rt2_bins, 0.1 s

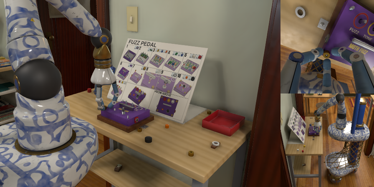R 359 79 60, 0 0 -100, -14 -99 0, 21, tips 0 -18 147, 16 10 147, -17 9 147. Base. Camera -272 -591 432, 74 58 -34, 62 -78 0

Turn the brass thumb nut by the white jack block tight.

0 128 128 128 128 128 128 222 128 130 128 126 127 128 130 127 128 128 128 128
